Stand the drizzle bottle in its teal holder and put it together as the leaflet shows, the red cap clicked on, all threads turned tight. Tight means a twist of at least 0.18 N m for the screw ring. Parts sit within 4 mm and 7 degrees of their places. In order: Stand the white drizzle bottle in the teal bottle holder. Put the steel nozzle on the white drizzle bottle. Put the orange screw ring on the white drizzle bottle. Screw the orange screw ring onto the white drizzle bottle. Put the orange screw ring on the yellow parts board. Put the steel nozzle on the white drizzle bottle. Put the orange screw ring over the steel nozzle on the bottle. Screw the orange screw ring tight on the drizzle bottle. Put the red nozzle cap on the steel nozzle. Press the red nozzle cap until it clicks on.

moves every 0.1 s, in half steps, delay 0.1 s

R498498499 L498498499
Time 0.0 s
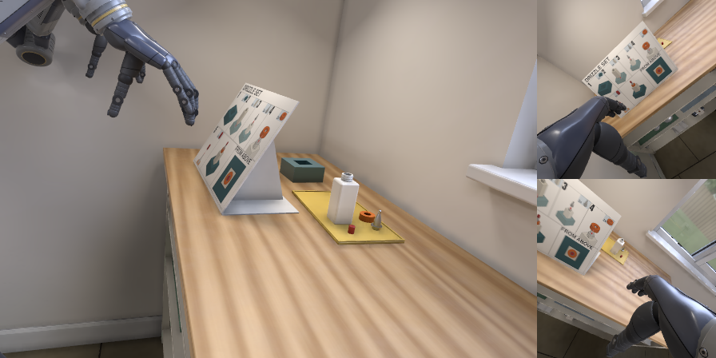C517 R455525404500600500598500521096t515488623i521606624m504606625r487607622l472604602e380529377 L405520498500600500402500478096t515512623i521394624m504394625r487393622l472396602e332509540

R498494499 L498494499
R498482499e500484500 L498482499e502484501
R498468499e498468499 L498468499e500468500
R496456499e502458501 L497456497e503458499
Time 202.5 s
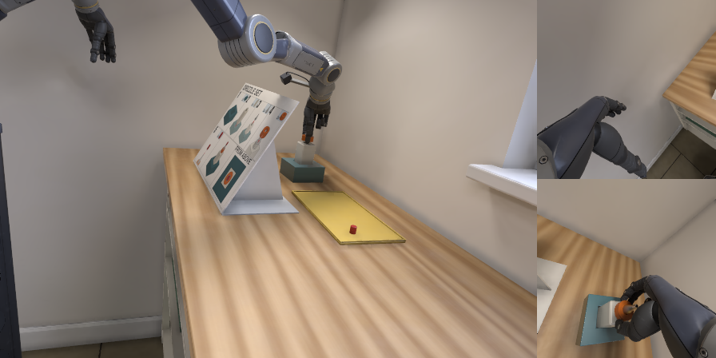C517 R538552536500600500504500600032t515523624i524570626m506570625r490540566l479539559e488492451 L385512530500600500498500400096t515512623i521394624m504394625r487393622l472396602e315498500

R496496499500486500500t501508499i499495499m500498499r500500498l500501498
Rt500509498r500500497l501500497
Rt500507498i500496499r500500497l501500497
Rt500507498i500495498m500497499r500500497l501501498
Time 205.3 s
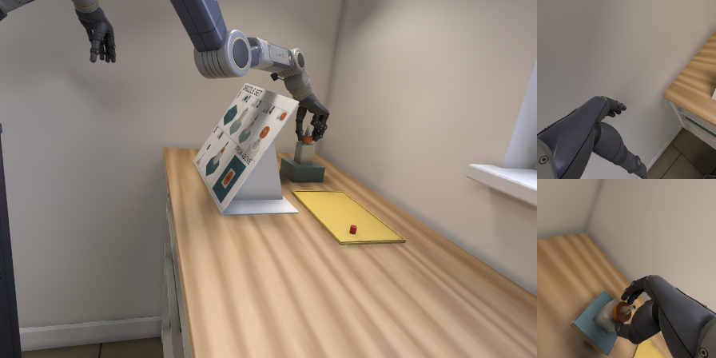C517 R537552535500600499580500560039t514520624i524574625m507573625r490543556l478542551e477500453 L385512530501600500498500400096t515512623i521394624m504394625r487393622l472396602e315498500

R500498500502418501500t501499500m500501500r500498504l501498503
R500498500499420502500t501505500i500495500m499496501r500497510l501497509
R501498498499420502500
R501498496502422501500i500495500m500496500
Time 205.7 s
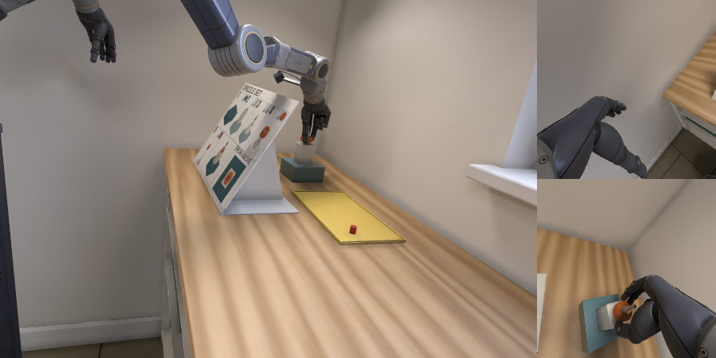C517 R537552536500600499530501595035t515521624i524572625m506572625r490540563l479539557e484497449 L385512530500600500498500400096t515512623i521394624m504394625r487393622l472396602e315498500

R499496498502442501500t500504500i500496500m500496500
R498496499502470501500t500503499i500498499m500498499l500501499
R497498497502498501500t500508499i499496499m500497499r500501498l501501498
R497500497500522500500t500512497i499494498m500496498r500500497l501500497
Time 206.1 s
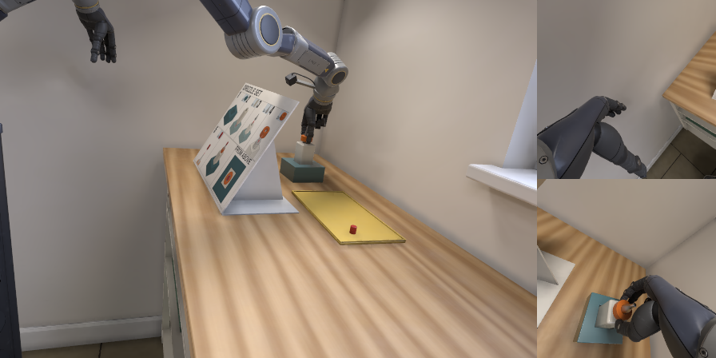C517 R538552536500600500496500600030t515523624i524570625m506568625r490540566l478539559e491487454 L385512530500600500498500400096t515512623i521394624m504394625r487393622l472396602e315498500

R497500497500548500500t500510498i499495499l501500497
R496498499500572500500t501508498m500496499r500500497e446556486
R497498497500584500500i500494499r500500497l501500498e434548501
R499500498500584500500t502510498m500495499r500500497l500500498
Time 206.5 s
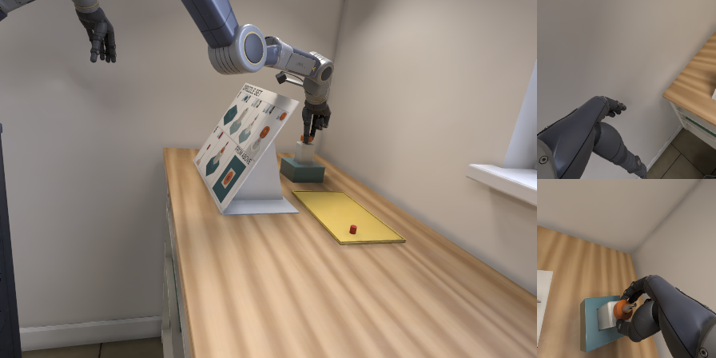C517 R537552536499600500537500593029t514525624i524569625m506568625r490540562l479539556e484496450 L385512530500600500498500400096t515512623i521394624m504394625r487393622l472396602e315498500

R500498500501582498500t503511498i499493499r500500497l500500498
R500498500499584498500t503512498r500501497l500500498
R498500499498586499500r500501497l500501498
R498500499500588500500l500501498
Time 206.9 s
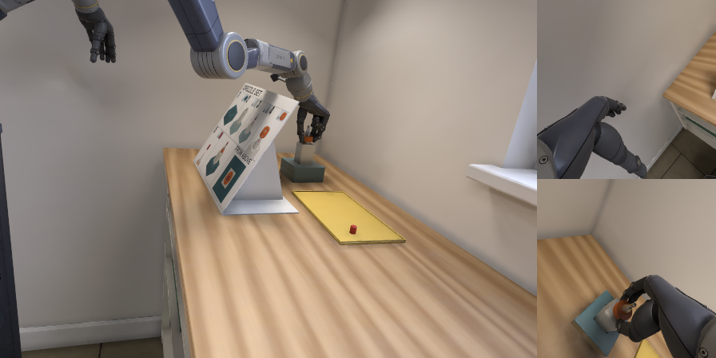C517 R537552536500600500585500552029t514524624i524569626m506567625r490540559l479540553e475500453 L385512530500600500498500400096t515512623i521394624m504394625r487393622l472396602e315498500

R500500500500590500500r500501498
R500498500498574499500t501507499i500497499m500498499r500501500
R499496498498542499500t500501500i500501500m500501500r500500501l500499501
R499498498498500499500t500499500i500502500m500502500
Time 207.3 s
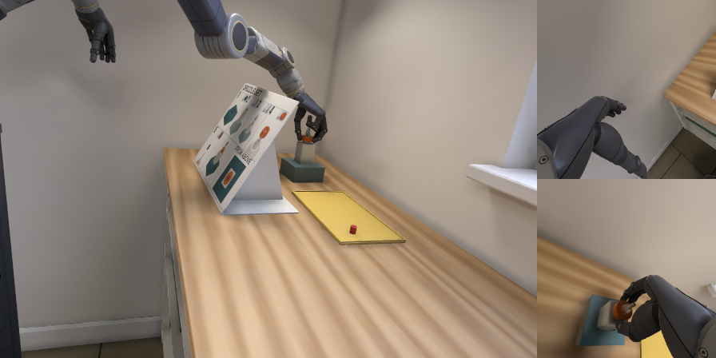C517 R538552536500600501600500497029t514524624i524569625m506567625r490541557l478540552e474490465 L385512530500600500498500400096t515512623i521394624m504394625r487393622l472396602e315498500

R499498496500454500500t501497500i500503500m500503500l500500501
R500498494500424500500t501496500i500504500m500504500e503558435
R500496494500412500500t500495500i500505500m500506500r500500502l501500502e525542428
R499496498500406500500t500497500l500500503e547520430
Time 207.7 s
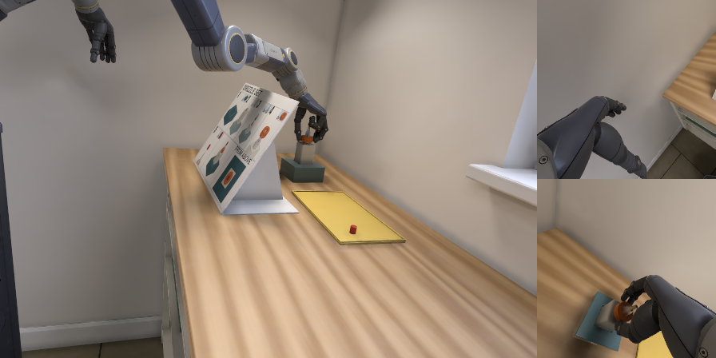C517 R537552536500600500594500535037t514520624i524573626m506572625r490541558l478540553e474497459 L385512530501600500498500400096t515512623i521394624m504394625r487393622l472396602e315498500

R499500498500408500500l500500503e549502447
R501502498502414501500t501500500r500500502l500500503
R500498500502418501500t501506500i500495500m500496500r500499506l501499504
R499498498500420500500
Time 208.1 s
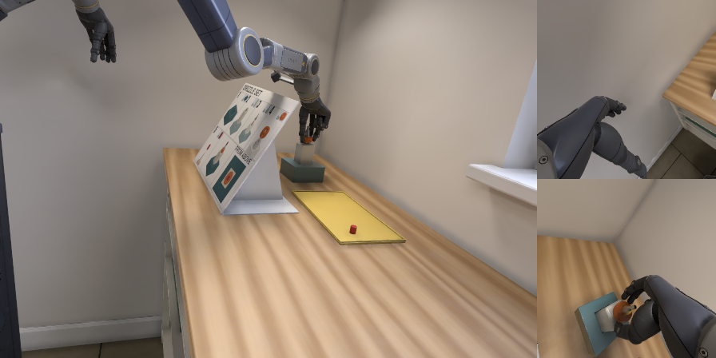C517 R537552536500600500551500586042t515518624i524575626m506575625r490541561l478540557e483499447 L385512530500600500498500400096t515512623i521394624m504394625r487393622l472396602e315498500

R501498496500420500500i500494500m500495500
R501496498502430501500t500504500i500495500m500495500
R500496500502456501500t500501500m500495500
Rt499504499i499498499m500500499
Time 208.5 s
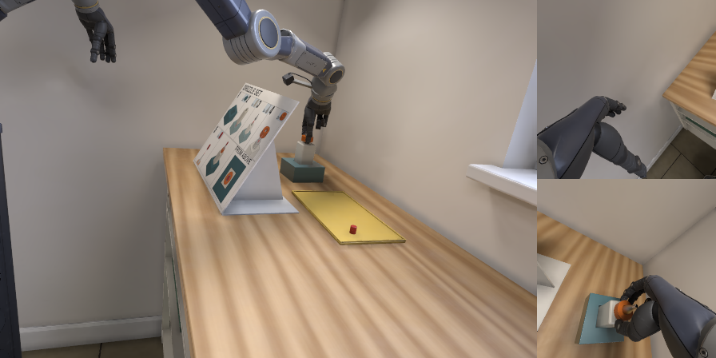C517 R538552536500600500498500600031t516523625i524569626m506569625r490540566l479539559e491488453 L385512530500600500498500400096t515512623i521394624m504394625r487393622l472396602e315498500

R497500497500510500500t500509498i499497499m500499499r500501498l500501498
R495500497500534500500t500514497i499495499m500497499r500500497l501500497
R495500497500562500500i499494499m500495499r500500497l501500497e460552477
R497498497500580500500i499492498m500494498r500500497l501501497e437554494
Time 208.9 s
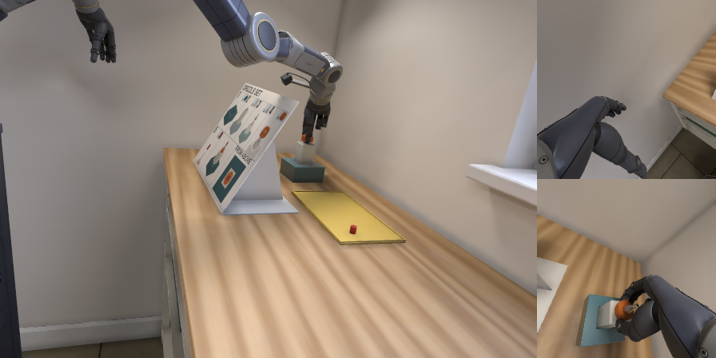C517 R537552536500600500515500599029t514525624i524569626m506570625r490540563l479539557e490491450 L385512530500600500498500400096t515512623i521394624m504394625r487393622l472396602e315498500

R499498498500584500500m500493498r500500497l501500498e435540512
R501500498500582500500r500500497l500500498
R500500500501582498500t502512497r500500497l500500498
R500498500499586498500
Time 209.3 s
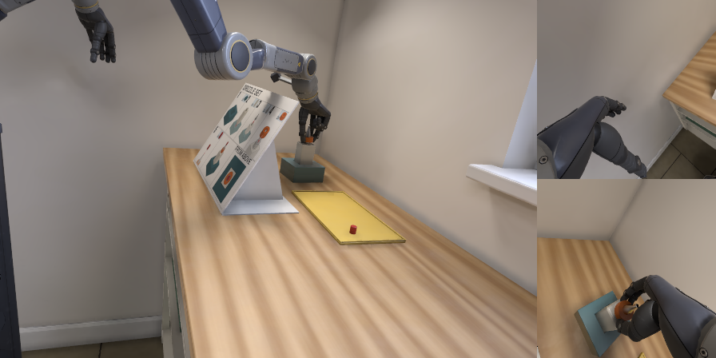C517 R537552536499600500570500571029t514525624i524568625m507569625r490540560l479540554e477500450 L385512530500600500498500400096t515512623i521394624m504394625r487393622l472396602e315498500

R500500500500588500500t503513497r500501498l500501498
R500500500500590500500
R499498498498586499500t502510498i499495499m500496499
R499496498498558499500t500503500i500498500m500499500l500500501
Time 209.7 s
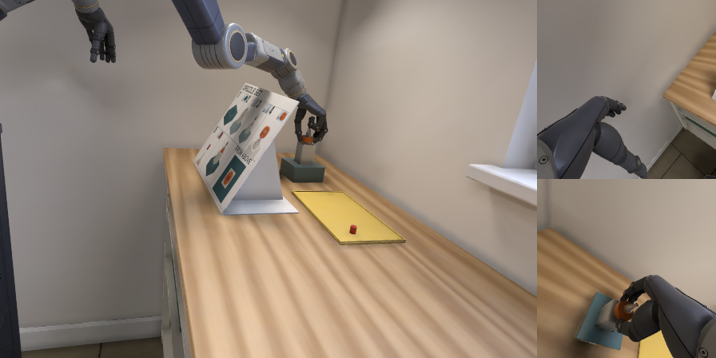C517 R537553536500600500600500505029t514524624i524568625m507569625r491541558l479541552e474492464 L385512530500600500498500400096t515512623i521394624m504394625r487393622l472396602e315498500

Rt500499500i500501500m500501500r500499501l500499501
R499496496500476500500t500498500i500502500m500502500
R500496494500436500500t500497500i500504500m500503500
R500498494500416500500t500496500i500504500m500504500e512552431
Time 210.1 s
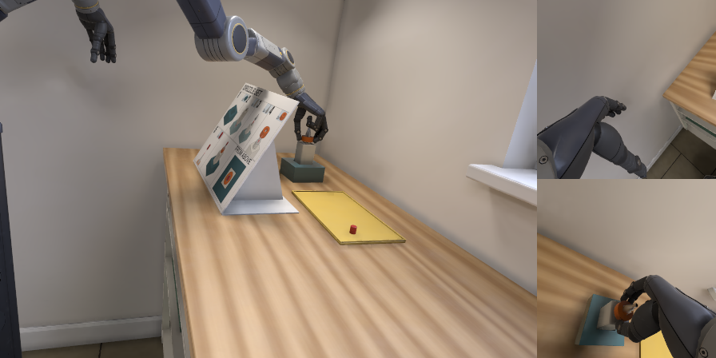C517 R537552536500600500599500511033t514522624i524570625m507571625r491540558l478540553e474491464 L385512530500600500498500400096t515512623i521394624m504394625r487393622l472396602e315498500

R501496498502408501500i500504500r500500502l500500502e538530427
R498498499502406501500t501498500i500503500m500502500r500500505l501498503e552510435
R499500498500410500500m500501500r499501504l501499505
R501502498500416500500m500501500r499501503
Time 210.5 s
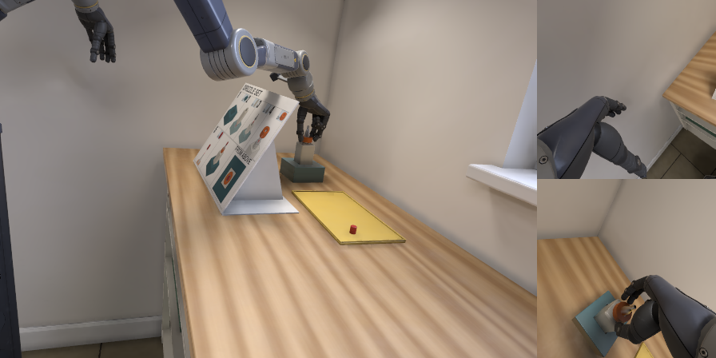C517 R537552536500600499570500572041t514519624i524575626m507574625r491540562l479538556e480499449 L385512530500600500498500400096t515512623i521394624m504394625r487393622l472396602e315498500

R500498500502420501500t500506500i500494500m500495500r500500504l500501503e540472498
R499498498502422501500t500505500r500500503
R501498496499424502500t500505500i500494500m500495500
R501496498502442501500t500504500i500496500m500495500
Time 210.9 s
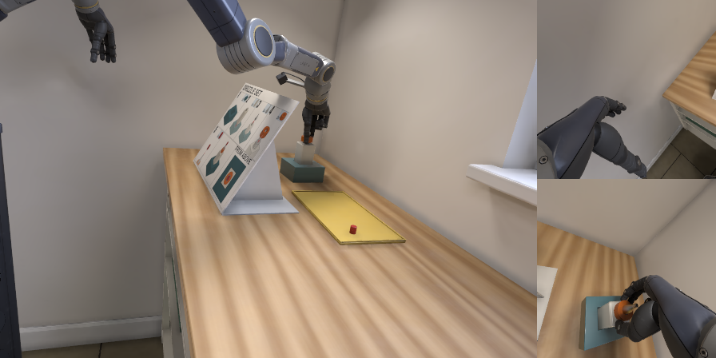C517 R538553536500600499509501600032t515523624i524570626m507570625r490540566l479539559e490491450 L385512530500600500498500400096t515512623i521394624m504394625r487393622l472396602e315498500

R498496499502468501500t500503499i499497499m500499499
R497498497500486500500t500508498i499496499m500498499r500500497l500500498
Rt501513497i499494498m500496498
Rr500500497l501500497
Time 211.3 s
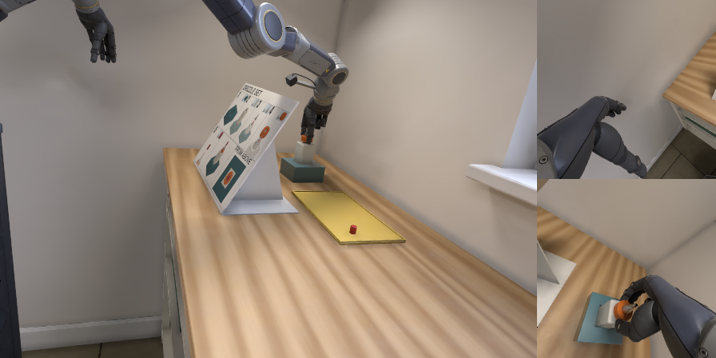C517 R538552536500600500494500600030t515524624i524569626m507568625r490540565l479539558e492486453 L385512530500600500498500400096t515512623i521394624m504394625r487393622l472396602e315498500

R499496498t500512497i499492498m499495498r500500497
Rt500510498i499493499m500496499r500500497l501501498
R499498498500510500500t500516496i499490498m500494498r500500497l500500498
R499500498500524500500t501519495i499489497m500492498r500500497l500500498
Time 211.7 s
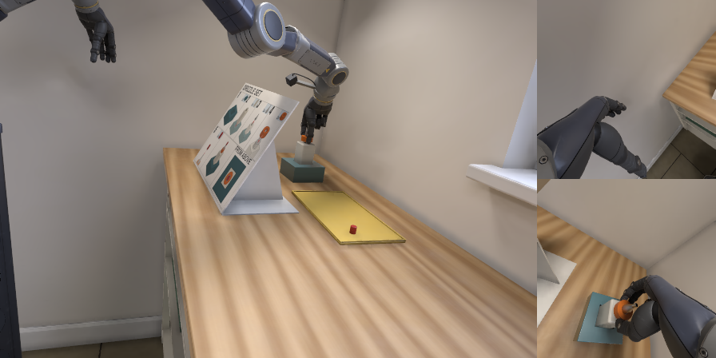C517 R538552536500600500495500600029t515525624i524569625m506568625r490540561l479540555e492486453 L385512530500600500498500400096t515512623i521394624m504394625r487393622l472396602e315498500

R495502497500546500500l500500498e471544476
R494500498500568500500t502519495r500501497l500501498e446558484
R497498497500582500500t503522494i498488497m499490497l500501498e431552503
R501498498500588500500t504525492i498487496m499489496e426534524
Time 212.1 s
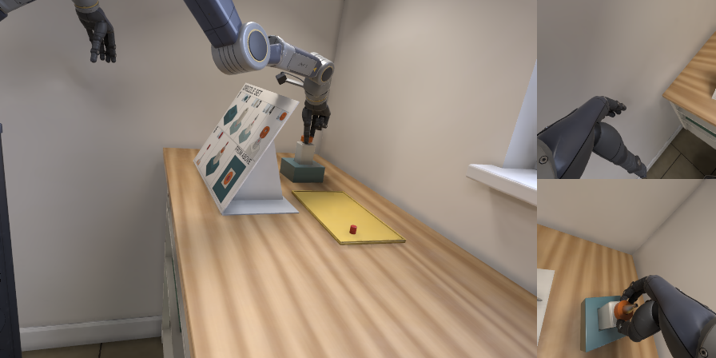C517 R537553536499600500535500594028t513525624i525568625m506568625r490541558l479540553e485496449 L385512530500600500498500400096t515512623i521394624m504394625r487393622l472396602e315498500

R500498500501578498500t505528491i497486496m500488496r500501499l500501499e435516535
R498498499501544498500
Rr499501499l500501499
Rt504523494i498488497m499490497r499501499
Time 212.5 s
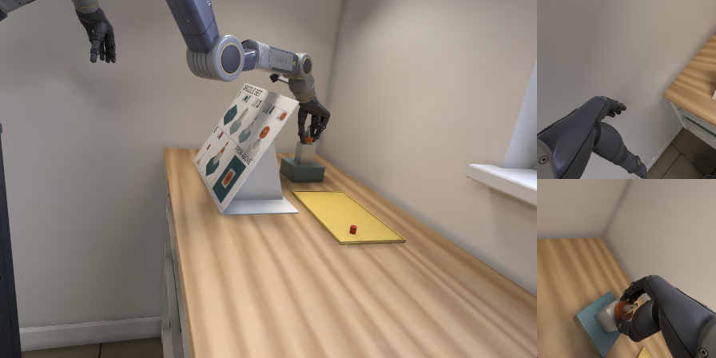C517 R537553536500600500572500569027t513525624i524568625m507567625r490542556l478541551e473501453 L385512530500600500498500400096t515512623i521394624m504394625r487393622l472396602e315498500

Rt504519495i499489497m499492497r500502499
R501498498500506500500
R498500499500526500500r500501500
R498500499500542500500i498489497
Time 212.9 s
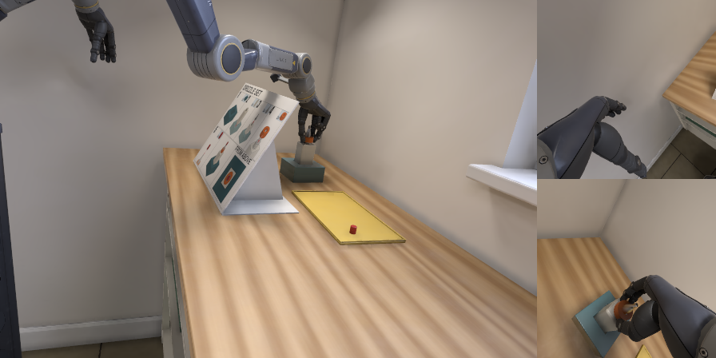C517 R538553536500600500578500563027t514525624i525568625m506567625r490543556l478542551e472501454 L385512530500600500498500400096t515512623i521394624m504394625r487393622l472396602e315498500

R499500498500548500500t503520494
R499500498500544500500
R501498498501526498500t504521494i498488497m500491497
R501498498t504519495i498489497m500492497
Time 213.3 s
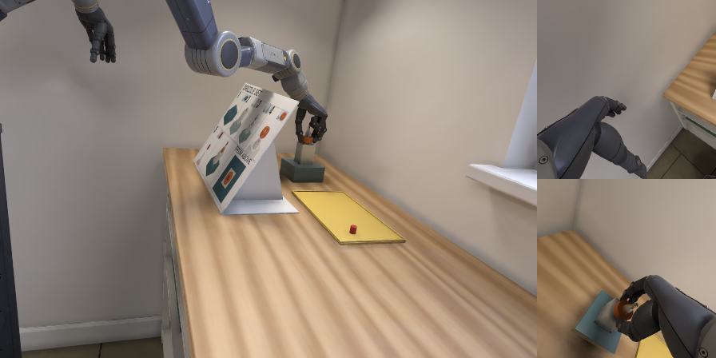C517 R537553536500600500592500538027t514525624i524568625m506567625r490543556l478542551e471499458 L385512530500600500498500400096t515512623i521394624m504394625r487393622l472396602e315498500

R501498498500500500500
hold
hold
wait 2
R501500498
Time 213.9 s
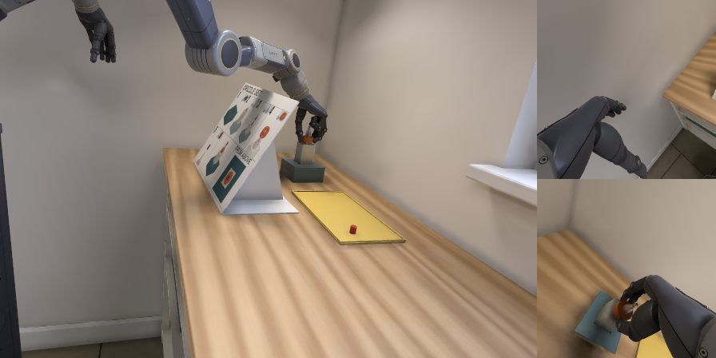C517 R538553536500600500593500538028t515525624i524568625m506567625r490543556l478542551e471498458 L385512530500600500498500400096t515512623i521394624m504394625r487393622l472396602e315498500

hold
Rt503520494i498488497
Rt503522494
Rm500491497
Rt503525492i498486496m500490496
R501500498500514500500t504528491i498484496m500488496
R501500498500534500500
R498500499500544500500t504527491i498485495m500489496
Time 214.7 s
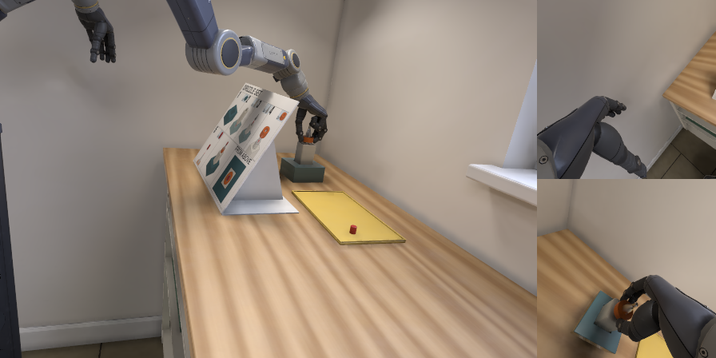C517 R538553536500600500594500534027t514525624i524568626m506567625r490543556l478542551e471498459 L385512530500600500498500400096t515512623i521394624m504394625r487393622l472396602e315498500

R499500498500546500500t504526492i497486496
R499500498501532498500t505528490i497485495
Rt507528491
R501500496500502500500
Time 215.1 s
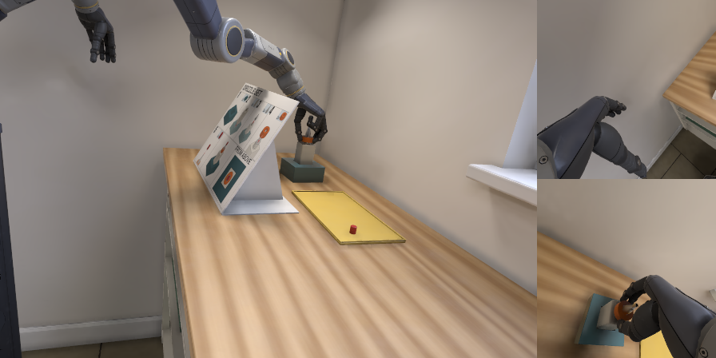C517 R537553536500600500600500504027t512525624i524567625m506567625r490543556l478542551e472492466 L385512530500600500498500400096t515512623i521394624m504394625r487393622l472396602e315498500

hold
R501500496500502500500
R501500498500514500500
R501500498500530500500t509528490
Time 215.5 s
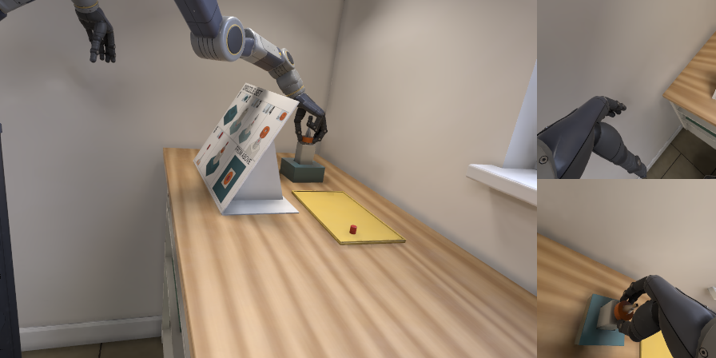C517 R538553536500600500600500503027t512525624i524567625m506567625r490543556l478542551e472491466 L385512530500600500498500400096t515512623i521394624m504394625r487393622l472396602e315498500

R501500498500526500500
R501500496500512500500
hold
hold
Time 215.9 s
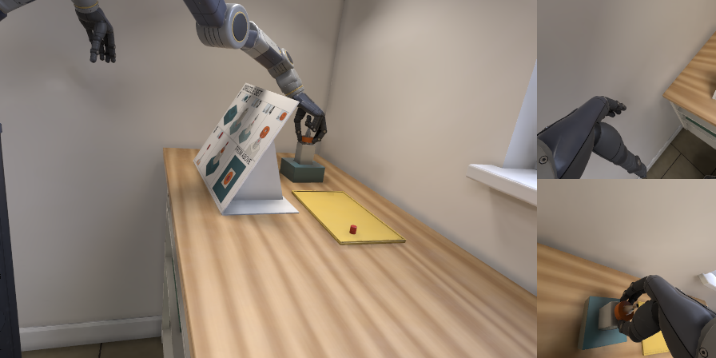C517 R538553536500600500599500488027t511525624i524567625m507567625r490543556l478542551e474484471 L385512530501600500498500400096t515512623i521394624m504394625r487393622l472396602e315498500

R501498496502506501500t508519495i498491497m499492497
R501496496502508501500t502505499i500498499m500498499
R499496498500490500500t500499500i500501500m500501500
R499496498500466500500t501498500i500503500m500502500
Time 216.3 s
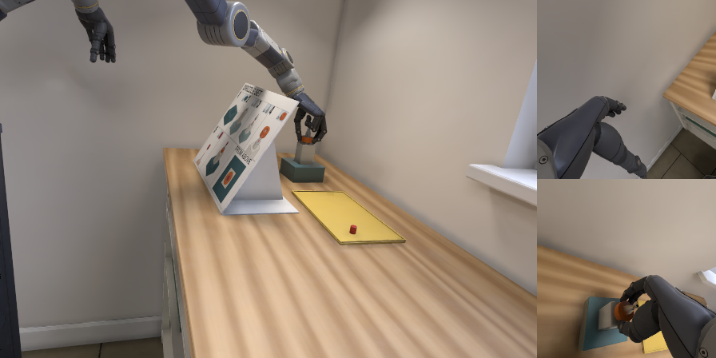C517 R538553536500600500599500486029t510524624i525567625m506568625r490543556l478542551e473485470 L385512530500600500498500400096t515512623i521394624m504394625r487393622l472396602e315498500

R500496494500454500500t501497500i500504500m500503500
R500498494501452498500t501496500i500505500m500505500r500499501l500500501
R499498496502438499500t502496500i500505500m500506500r500498504l500498504e505542450
R501498498500414500500t503497500i499504500m500504500r500499503l500499503e530536431
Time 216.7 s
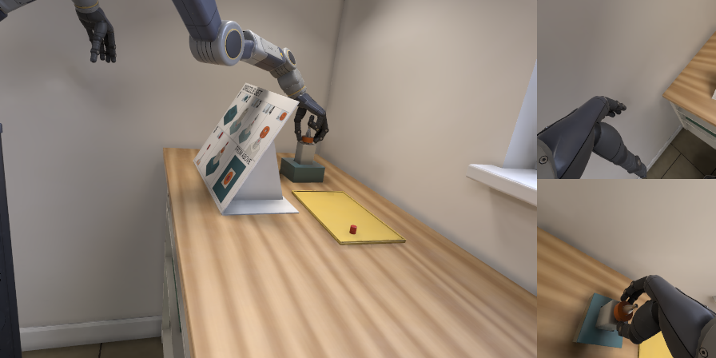C517 R538552536500600500599500516036t511520624i524572625m506571625r490543556l478542551e471495463 L385512530500600500498500400096t515512623i521394624m504394625r487393622l472396602e315498500

R500498500500404500500t503499500r500498506l501498505e551520433
R499500498502410501500r500500504l501500503e553502448
R499500498502416501500t501505500i500496500m500496500r500499506l501499505
R499498498500420500500e544476491
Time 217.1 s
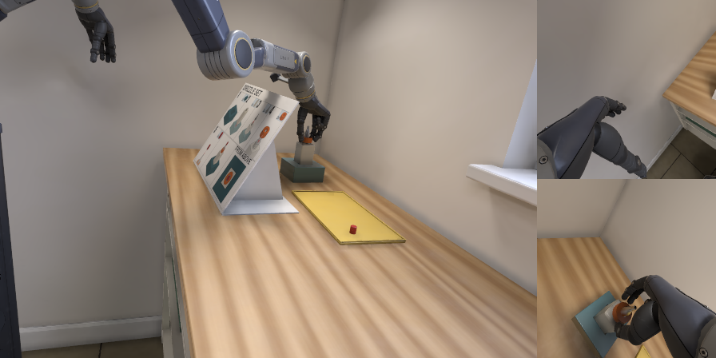C517 R538552536500600500568500574042t515518624i524575625m506575625r490541562l478540556e480500449 L385512530500600500498500400096t515512623i521394624m504394625r487393622l472396602e315498500

R499498498499422502500i500496500m500496500
R501498496501432502500t500503500i500496500m500496500
R501496498502456501500i500496500m500496500
R499496498502480501500t500498500i500496500m500495500
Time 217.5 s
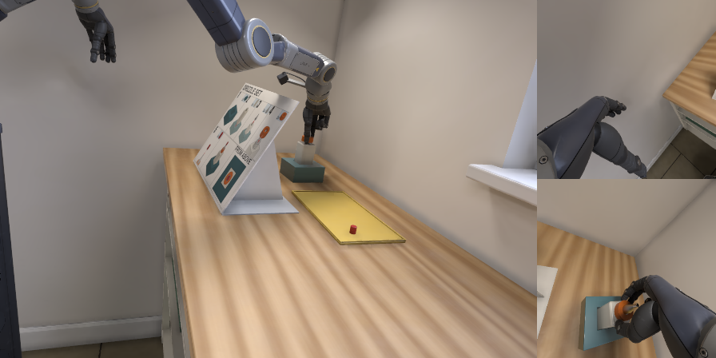C517 R538552536500600500517500599033t515522624i524570625m506570625r490540566l479539560e488493450 L385512530500600500498500400096t515512623i521394624m504394625r487393622l472396602e315498500

Ri500501500m500495500
R497498497500498500500m500498500
Rt500510499i499496499m500498499r500500499l500500499
Rt501519496i499491498m500495497r500500497l500500497
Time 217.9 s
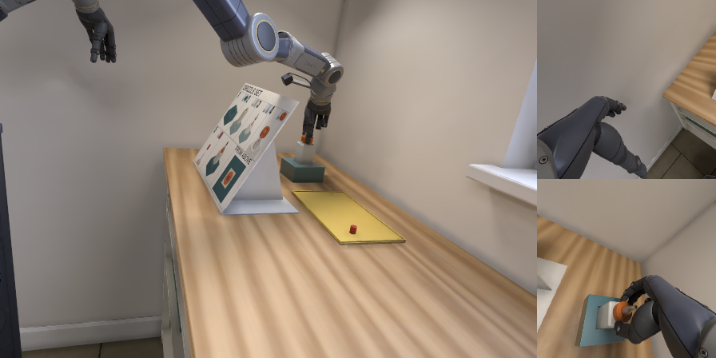C517 R538552536500600500508500600033t515520624i524570625m506566625r490540566l479539560e489491451 L385512530500600500498500400096t515512623i521394624m504394625r487393622l472396602e315498500

Rt501514498i499493499m500496498l501500497
Rt501514497i499492499m500494498r500500497
Rt501517496i499491498m499492497r500500497l501501497
R499498498500502500500t501518495i499490497m499491497
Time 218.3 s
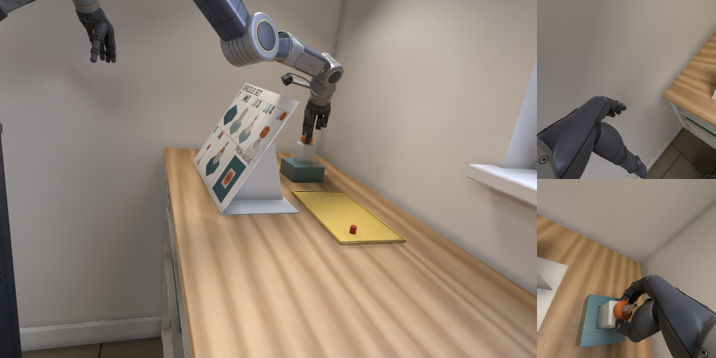C517 R538552536500600500507500600029t515524624i523568626m507567625r490540563l479539557e489491451 L385512530500600500498500400096t515512623i521394624m504394625r487393622l472396602e315498500

R499500498500512500500t502520495i499488497m499490497r500500497l500500498
R499502498500524500500i499489497r500500497l500500498
R499502498500526500500t502521494i499488497m500490496l500500498
R499500496501522498500t504524493i498488497m500488496r500501498l500501498
